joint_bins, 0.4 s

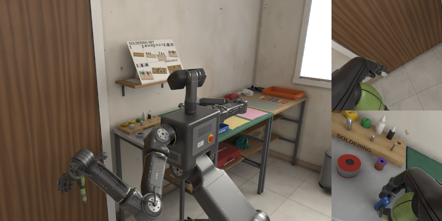R joints 107 98 -105 137 -117 62 -119, 377 -340 38, 8 18 -98, 98 -21 4, 12, tips 15 32 125, 24 59 125, 7 57 125, -10 41 61, -21 40 55. L joints -48 42 94 114 90 -98 -24, 156 569 65, 0 0 -100, -100 0 0, 96, tips 15 12 123, 21 -106 124, 4 -106 125, -13 -107 122, -28 -104 102. Torso joints 261. Base. Camera -716 1004 711, 63 -71 -31, -75 -67 0

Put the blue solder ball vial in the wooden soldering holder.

133 126 139 126 142 138 123 0 128 128 128 128 128 128 128 128 128 128 128 128 128 128 128 128 128 128 128 128 128 128 255 128 128 128 128 128 128 128 128 128 128 128 128 128 128 128 128 128 128 128
